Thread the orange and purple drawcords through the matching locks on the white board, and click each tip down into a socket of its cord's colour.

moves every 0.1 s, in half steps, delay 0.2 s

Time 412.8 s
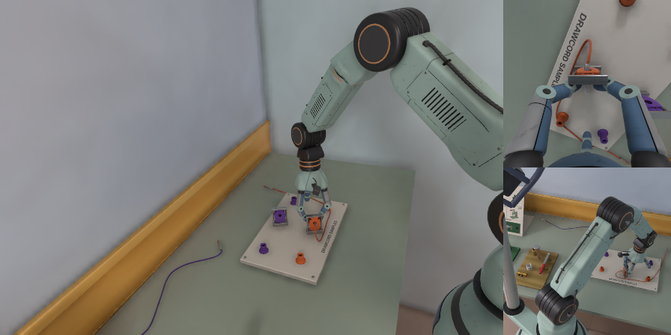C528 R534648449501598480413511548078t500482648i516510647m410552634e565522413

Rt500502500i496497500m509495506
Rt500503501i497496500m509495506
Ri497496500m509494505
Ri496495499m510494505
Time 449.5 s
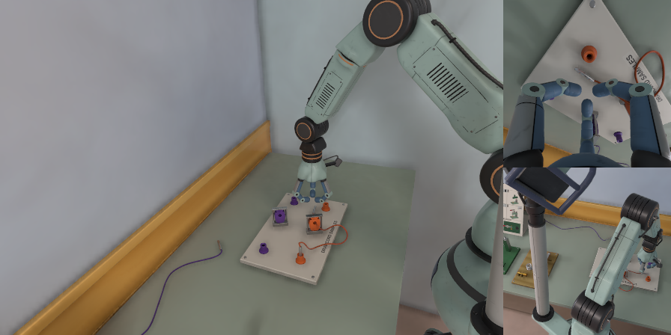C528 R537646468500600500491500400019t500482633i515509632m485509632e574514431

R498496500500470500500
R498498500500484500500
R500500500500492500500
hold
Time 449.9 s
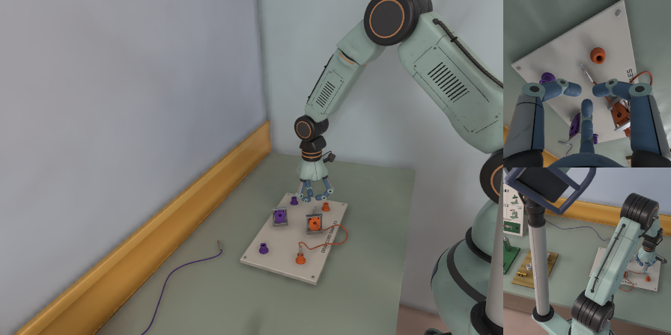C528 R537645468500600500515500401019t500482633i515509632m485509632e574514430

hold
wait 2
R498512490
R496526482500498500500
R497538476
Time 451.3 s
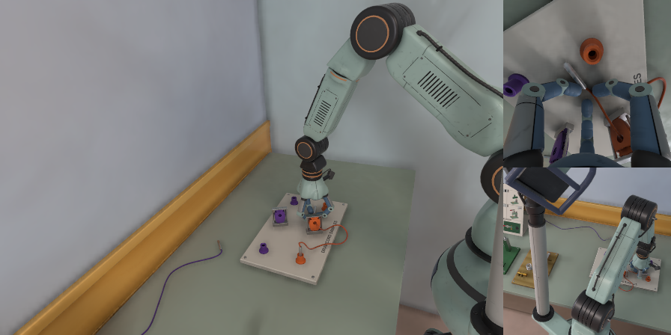C528 R536659462500600500517500402019t500482633i515509632m485509632e568521433

Rt500505500i496498500m504498500
hold
Rt500505500i496498500
Rt500504500i496497500m504498500
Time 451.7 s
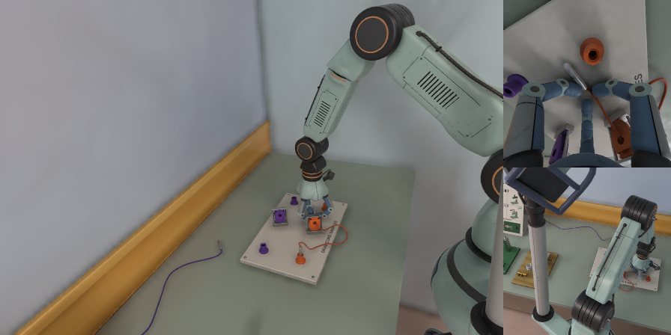C528 R536659462500600500517500402015t500485633i514508632m486508632e568521433

Rt500504500i496497500m504498500
Rt500504500i496497500m504498500
Rt500504500i496498500m504498500
Rt500505500i496498500m504497500
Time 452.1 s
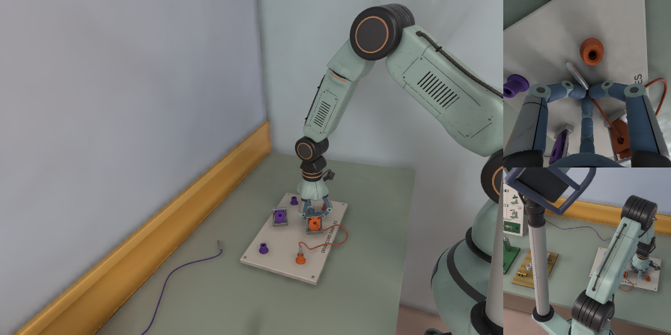C528 R536659462500600500517500402005t500490632i509505632m491506632e568521433

Rt500505500i495497500m505497500
Rt500501499i499499499
Rt500504498i495497497m504497497
Rt500509493i488493490m511493490
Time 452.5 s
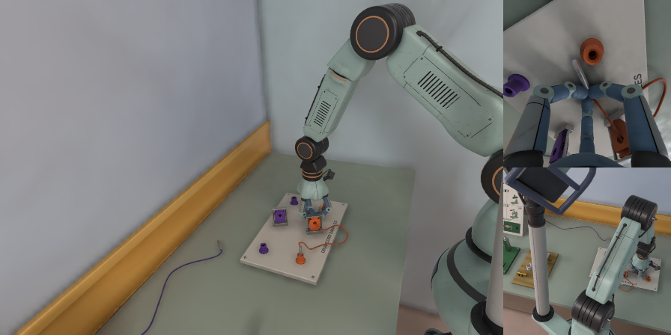C528 R536658462500600500517500402001t500493634i508505634m493504634e569520433

Rt500514490i482490485m516490485
Rt500515488i481489482m518489482
Rm518490483
hold
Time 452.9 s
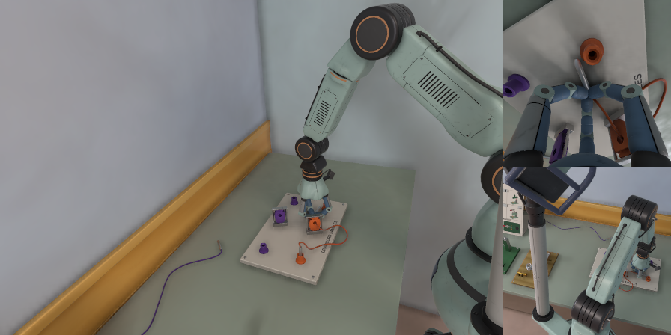C528 R536658462500600500517500402000t500494633i508505633m493503633e568521433

hold
hold
R500492500
R500480500
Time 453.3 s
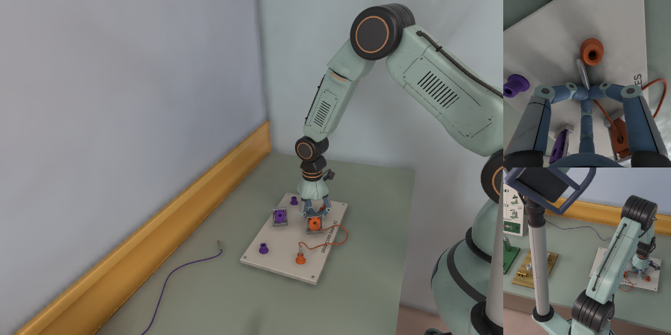C528 R536658462500600500517500402000t500494633i507505633m493503633e568521433

R500462500500504502500t500511492i485491488m514493489
R504450501501508504500t500507495i490493492m509496493
R513440503499516506500
R522438508496524511500t500508494m510495492
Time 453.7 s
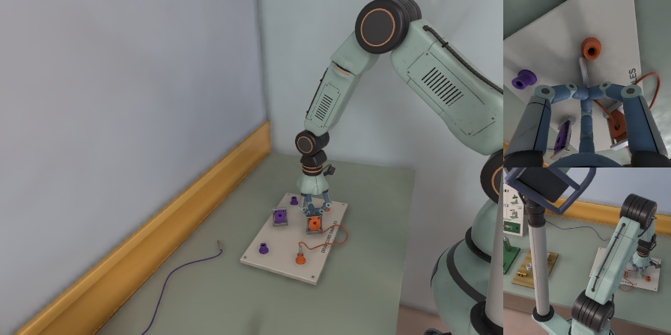C528 R537651462499600500515500401000t500494633i508505634m493503633e572515430

R526452509495528513500i489493491
R529470510495530513500m511495492
R529480510494530511500i488492490
R529482510494530511500t500509493m511495491
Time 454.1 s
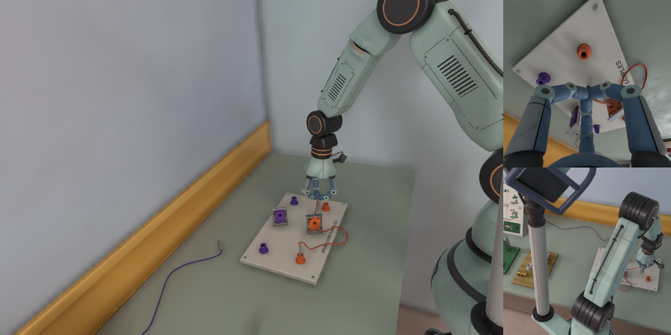C528 R542640464489599498494498400000t500494633i508505634m493503633e581507427

R529484510494530511500m512494491
R527486511492528512500i487492490
R518494509494522509500t500510493i487492489m512494490
R511504504495514507500m513494490
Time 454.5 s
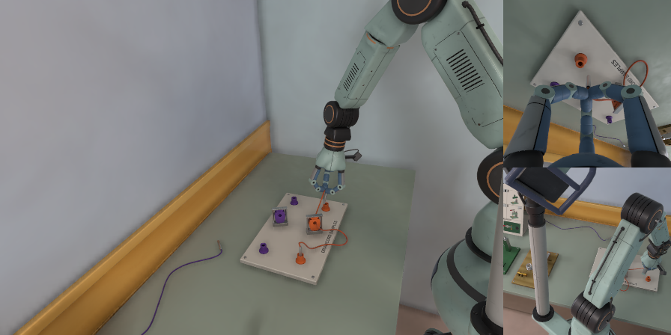C528 R547637466480598497472491404000t500494633i508505634m493503633e588504427

R506506501496508503500t500510492i486491488
Rm513493489
R500500500500502500500t500511492m514493489
R500502500i485491487m514493488
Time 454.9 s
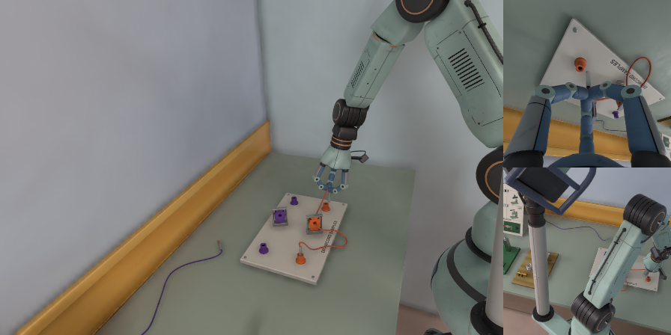C528 R549637467476597496466488407000t500494633i508505634m493503633e589504428

Rt500511491
Ri485490487m515493488
Ri484490486m515492487
Rt500512491
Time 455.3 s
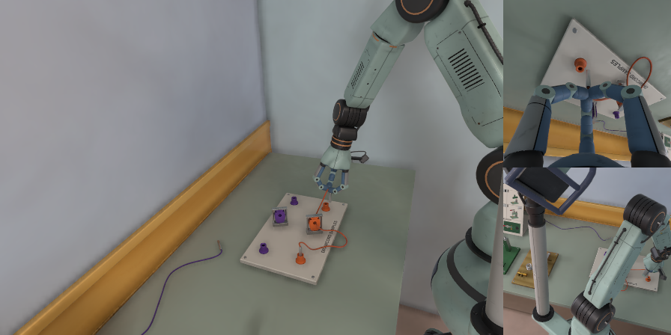C528 R549638467476597496465488407000t500494633i508505634m493503633e589504428

R500500502t500512490m516492486
R496502509i483489485
R491504514
R489504517i483489484
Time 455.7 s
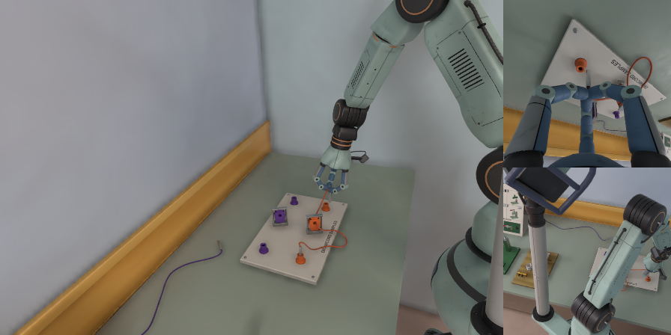C528 R549638468476597496465488407000t500494633i507505634m493503633e589505429

R489506517t500513489m517491485
R494508509i482489484
R498512502i482489483
R500514500t500514489m518491484
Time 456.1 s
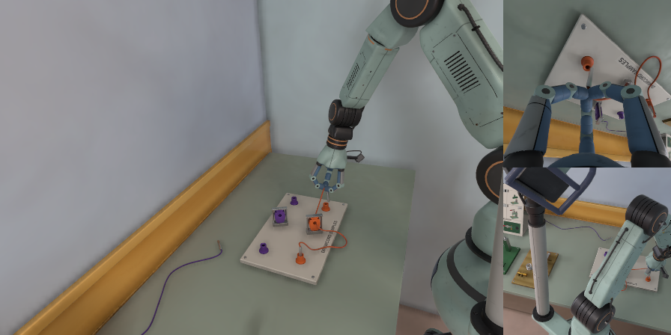C528 R547639471476597496465488407000t500494633i507505634m493503633e587507431

R500514500i481488483
R498514500
R498514498
R498514498t500514488i481488482
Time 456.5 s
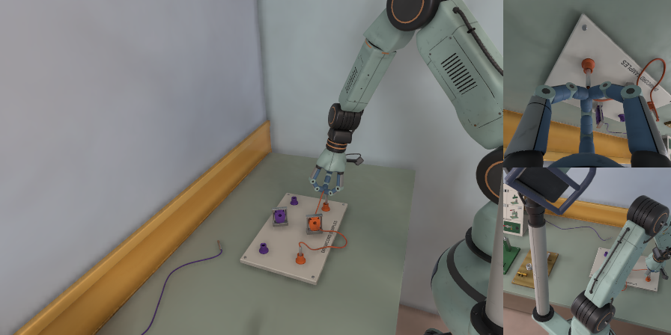C528 R546642471476597496465488407000t500494633i507505634m493502633e586509433

R500514500
R500516500
R500516500
R500514500
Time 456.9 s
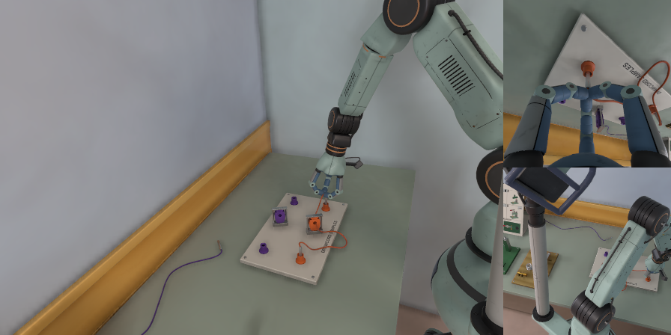C528 R546645471476597496465488407000t500494633i507505634m493502633e585510434

R500514500
R500512500
R500510500i481488483
hold
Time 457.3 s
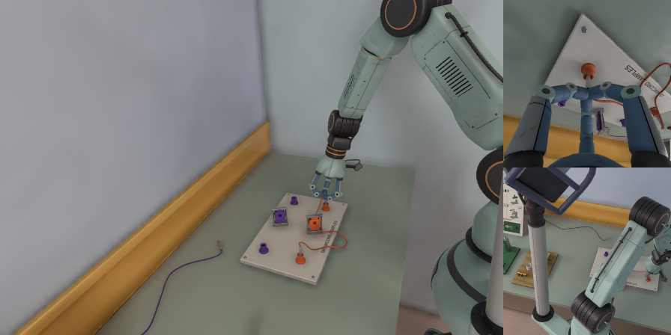C528 R546646471476597496465488407000t500495633i507506633m493503632e585511435

hold
R500512500
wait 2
R500504500t500511491i483489485m516492486
R500500500t500502495i493494492m507497493
R500498500t500492500i504501498m496504499
Rt500488500i507503499m492506500
Rt500489501i508504500m491507501
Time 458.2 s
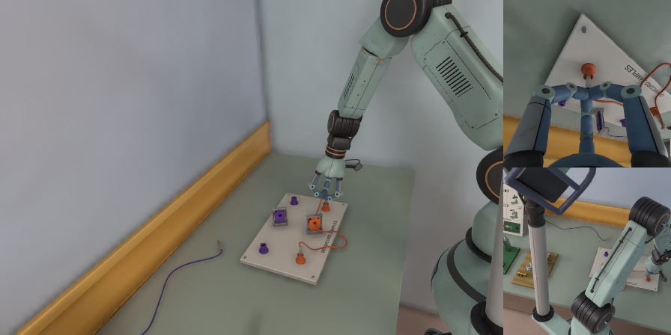C528 R546646471477597496465488407000t500493632i508505633m493502632e585511435

Rt500494500i508504501
Ri503502501m497502501
Ri500500501
Rt500501500
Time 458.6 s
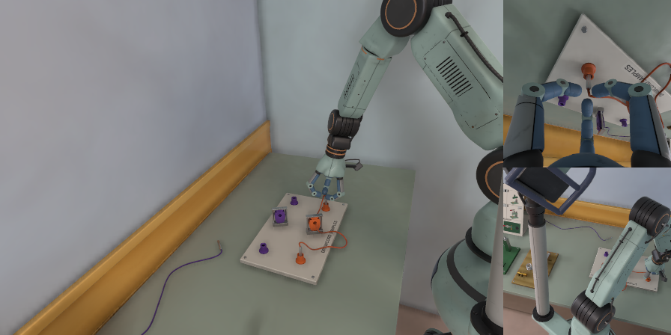C528 R546646471476597496465488407020t500482633i516509632m485509632e585511435

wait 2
R496482499500504500500
R485462495500512500500
R456458483498520500500
R425466473496524499500
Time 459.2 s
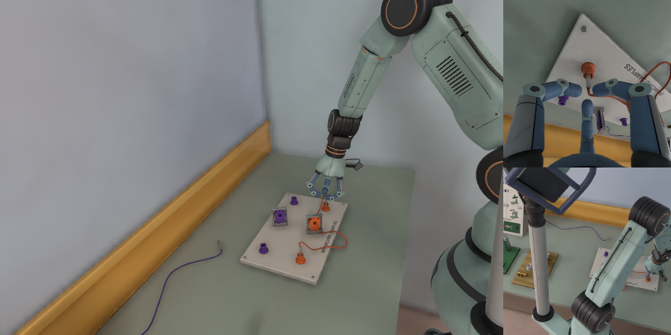C528 R545643471476597497463488408020t500483632i515509633m484509633e586508432

R408476468498524498500
R405488464498526498500
R407494466498526500500
R403496465498528500500
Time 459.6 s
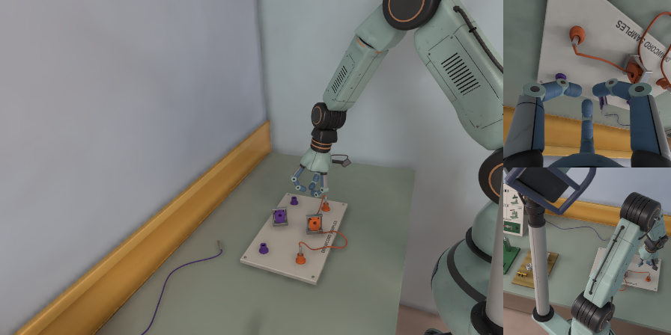C528 R529637464477597499447487416019t500483632i515509633m484509633e579508425

R403500465500530500500
R405504464500530500500
R405506464500530502500
R405508464500530502500
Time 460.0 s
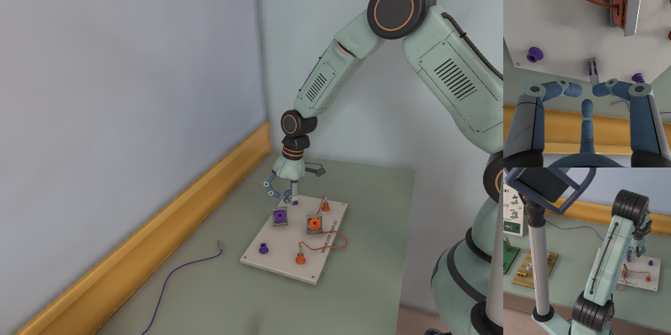C528 R508636457479598504431488429019t500483632i515509633m484509633e569512421

R405510466498530502500
R405512464496530503500
R407516466496528503500
R410520467495526503500
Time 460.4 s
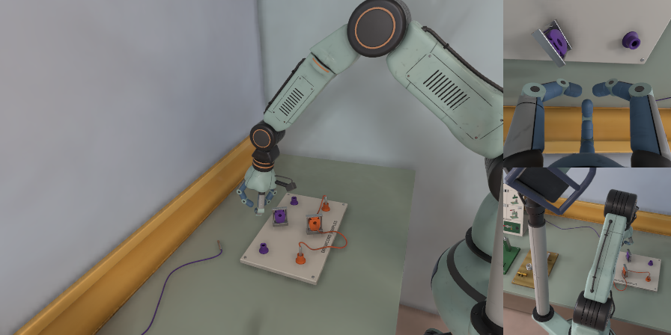C528 R487638449480598508417487446019t500483632i515509633m484509633e557520417

R416526470493524504500
R427530474493522504500
R454530483495516503500
R480524492498508502500
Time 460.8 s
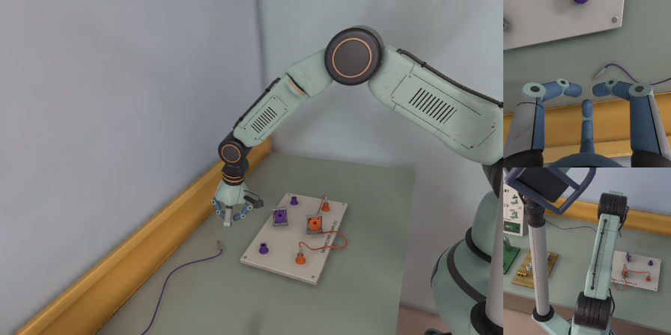C528 R468643442480598507408484465019t500483632i515509633m484509633e546532414

R494516499498504502500
R498510500
hold
hold
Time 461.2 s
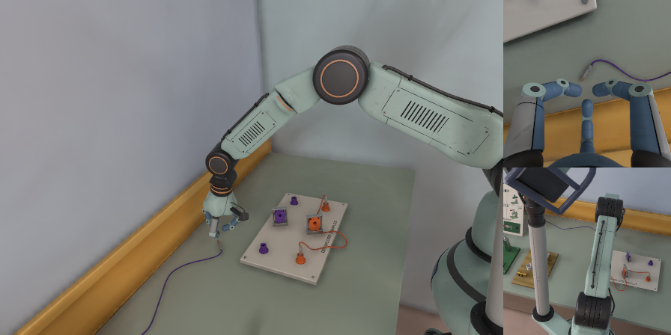C528 R464648440480598507406483471019t500483632i515509633m484509633e543536414

hold
R499514496498502492500
R494530493494502483500
R492542491491502475500
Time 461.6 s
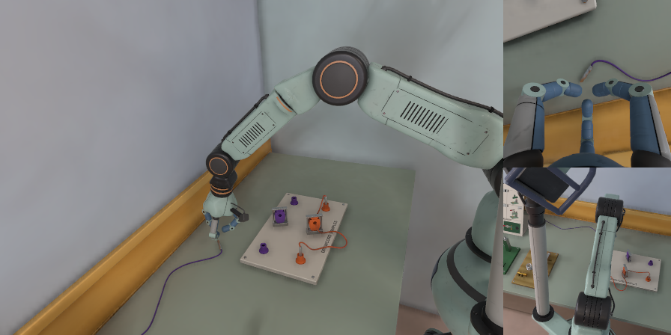C528 R464649440482598506405484471019t500483632i515509633m484509633e542538414

R492546491491502475500
R496544493494500483500
R499536494498500490500
R500524498
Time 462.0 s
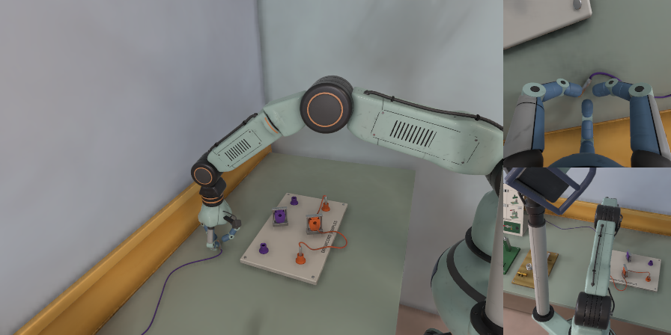C528 R463659438498600501404499473019t500483632i515509633m484509633e536554414

R500518500
R498508500
hold
R500504500
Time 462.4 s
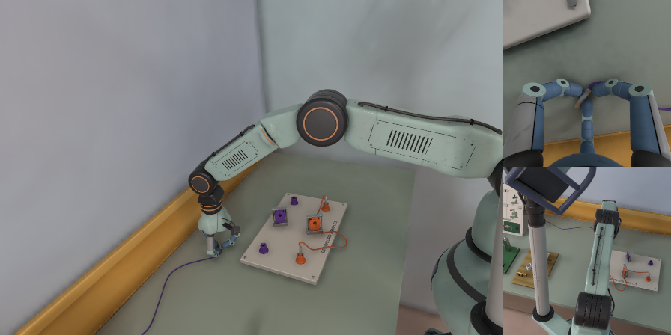C528 R462662437500600501404500473019t500483632i515508632m484509633e535557414

Rm501500500
hold
R498502500m501499500
R498500502t500499501i500501501
R498502502
R498504502
R498504502i501502500m499500500
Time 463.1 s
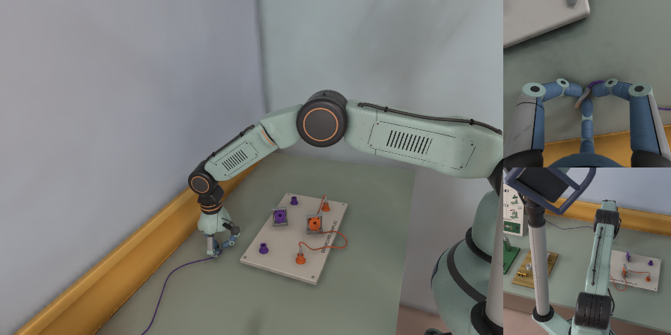C528 R462662438500600500404500473018t500483633i515508632m485508632e535558414

hold
Ri501502501
hold
Rt500504500i497498501m504498500
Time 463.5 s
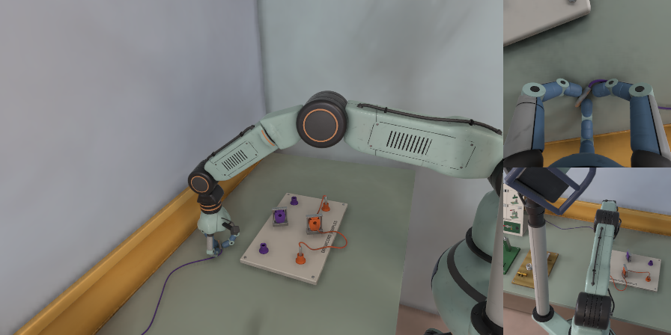C528 R462662438500600501404500473019t500483632i515509632m485508632e535558414

hold
Rt500504500i496497500m504498500
Rt500504500i496497500m504498500
Rt500499500i500499500m501500500
Rt500501499i498498498m503498498
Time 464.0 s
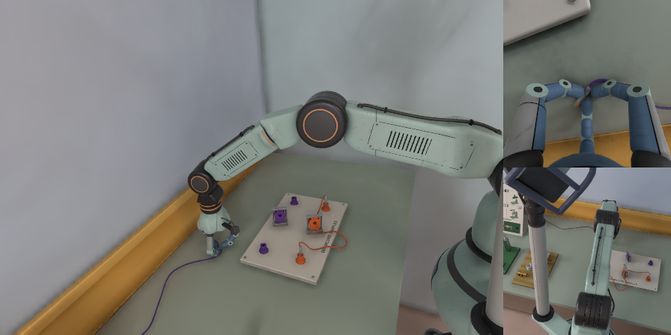C528 R462662438500600501404500473012t500486632i512507632m488507632e535558414

Rt500503497i496497496m504497496
Rt500503498i496498497
Rt500504498i496498498m503497498
Rt500503499m503498498
